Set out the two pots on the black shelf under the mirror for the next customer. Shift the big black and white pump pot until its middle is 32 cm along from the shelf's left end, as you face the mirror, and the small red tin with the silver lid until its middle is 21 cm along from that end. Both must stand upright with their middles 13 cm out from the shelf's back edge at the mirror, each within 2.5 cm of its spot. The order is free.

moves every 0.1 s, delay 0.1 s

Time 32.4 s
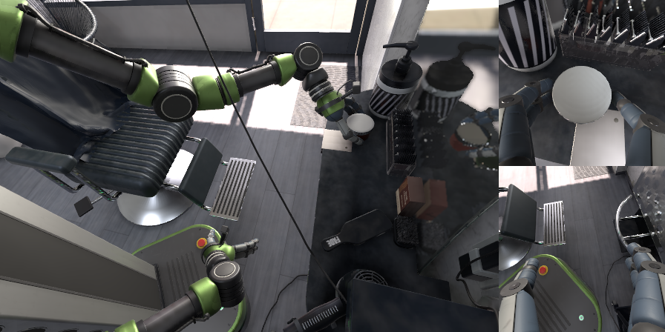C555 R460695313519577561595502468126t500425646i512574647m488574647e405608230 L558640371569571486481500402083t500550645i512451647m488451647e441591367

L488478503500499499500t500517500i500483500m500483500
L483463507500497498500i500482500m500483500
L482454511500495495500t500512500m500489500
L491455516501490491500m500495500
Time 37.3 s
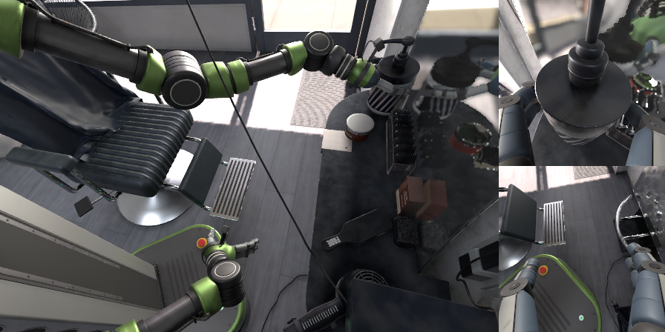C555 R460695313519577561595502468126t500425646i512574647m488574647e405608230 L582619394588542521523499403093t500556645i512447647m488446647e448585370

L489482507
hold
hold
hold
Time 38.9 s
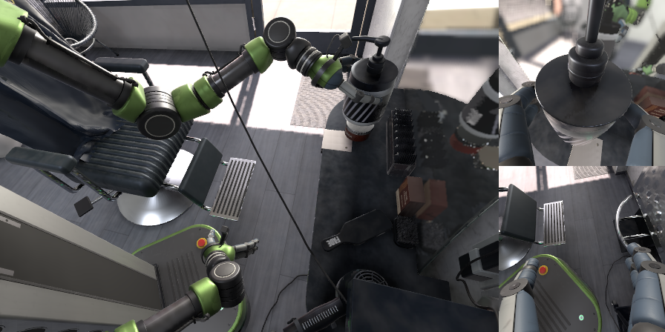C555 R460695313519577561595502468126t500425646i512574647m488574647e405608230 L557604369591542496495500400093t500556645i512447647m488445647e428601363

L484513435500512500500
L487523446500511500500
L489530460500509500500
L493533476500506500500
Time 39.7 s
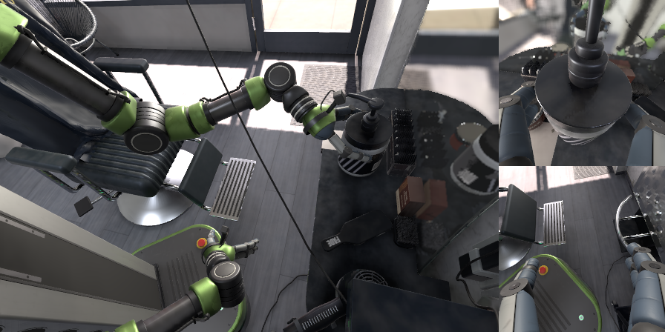C555 R460695313519577561595502468126t500425646i512574647m488574647e405608230 L551621344588542480478500402093t500556645i512447647m488446647e421605355

L498507500
L498504500
L498504500
hold
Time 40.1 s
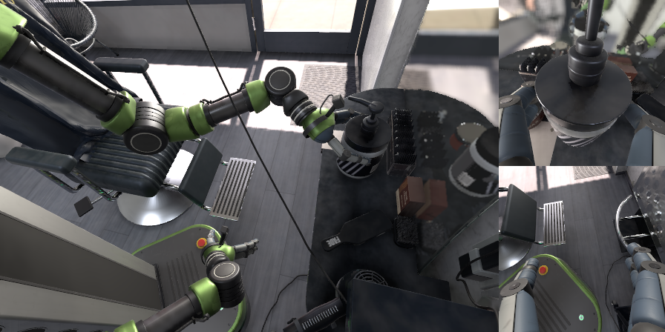C555 R459695313519577561595502468126t500425646i512574647m488574647e405608230 L551622344589541480478500402093t500556645i512447647m488445647e421605355

hold
L498505499t500485501i500513501m500512501
Lt500500501i500500501m500500501
Lt500501500i500499500m500499500
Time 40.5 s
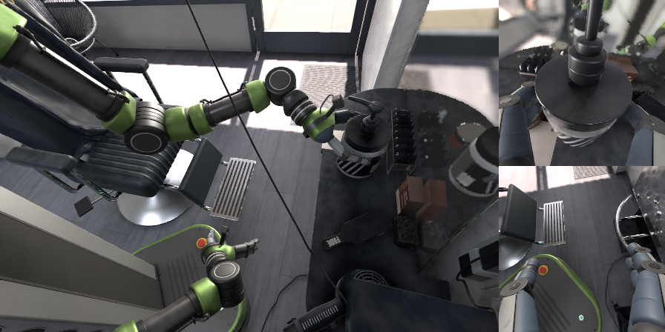C555 R460695313519577561595502468126t500425646i512574647m488574647e405608230 L551622344589541480478500402094t500556645i512446647m488445647e421605355

Lt500502500i500498500m500498500
Lt500503500i500497500m500497500
Lt500508500i500492500m500493500
Lt500508500i500492500m500492500
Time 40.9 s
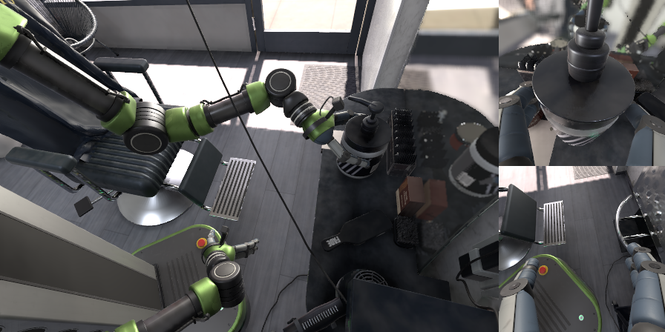C555 R460695313519577561595502468126t500425646i512574647m488574647e405609230 L551624344588542480478500402101t500560645i512442647m488441647e421605355

Lt500505500m500495500
hold
hold
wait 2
L491492502500500499500t500506501i500493500m500494500
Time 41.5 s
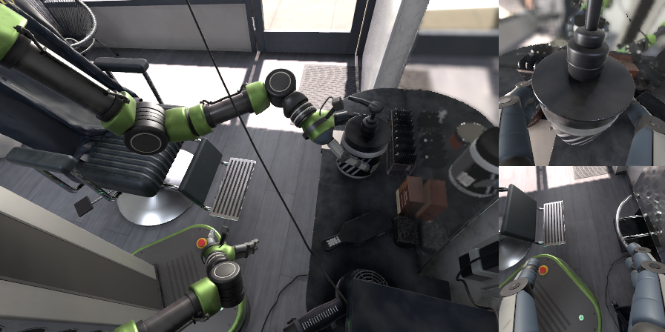C555 R460695313519577561595502468126t500425646i512574647m488574647e405608230 L551624344588542480478500402114t500567645i512436647m488435647e421605355

L482486505
L469480508t500504500i500496500
L458478510500500499500
L451480513
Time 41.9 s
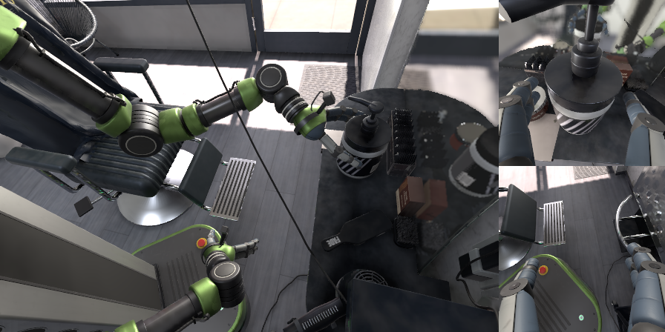C555 R460695313519577561595502468126t500425646i512574647m488574647e405608230 L546621345589542480478500402126t500572646i512429647m488429647e417607355

L448485514
L454493511
L463501506
L477503502
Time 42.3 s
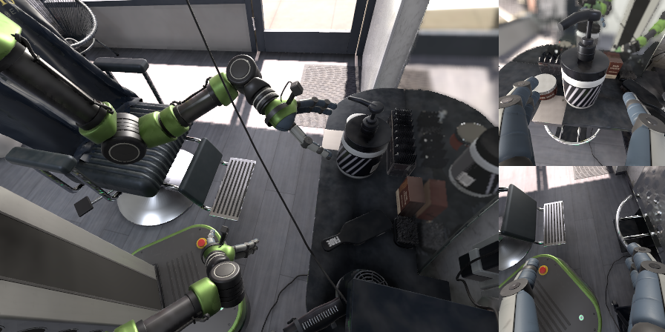C555 R459695313519577561595502468126t500425646i512574647m488574647e405608230 L529615350589541480478500402126t500572646i512429647m488429647e404610353

hold
hold
L498500500
hold
hold
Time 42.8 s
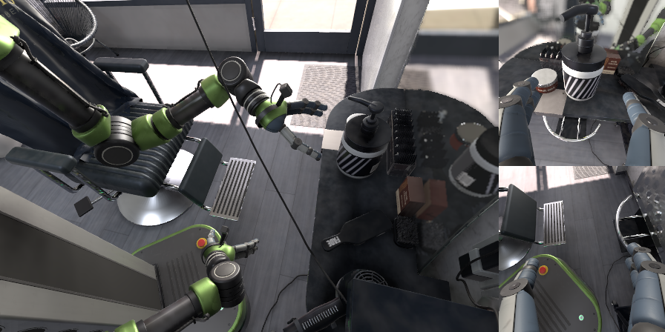C555 R460695313519577561595502468126t500425646i512574647m488574647e405608230 L525616350589541480478500402126t500572646i512429647m488429647e399611352

hold
hold
hold
hold
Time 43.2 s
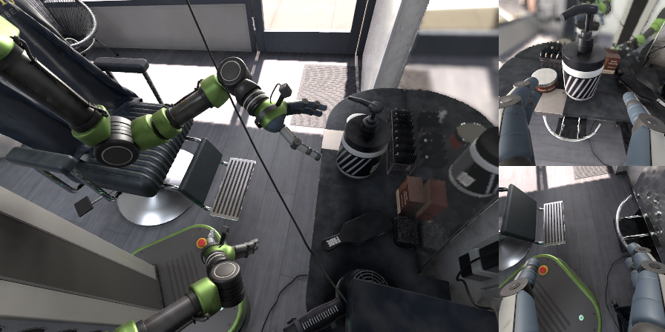C555 R460695313519577561595502468126t500425646i512574647m488574647e405608230 L524616350589541480478500402126t500572646i512429647m488429647e399611352

hold
hold
hold
hold
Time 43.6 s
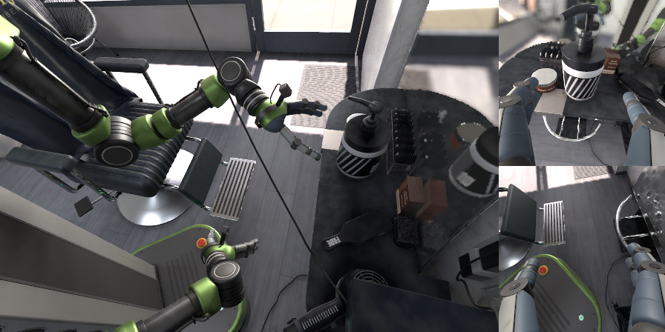C555 R460695313519577561595502468126t500425646i512574647m488574647e405608230 L524616350589541480478500402126t500572646i512429647m488429647e399611352

done
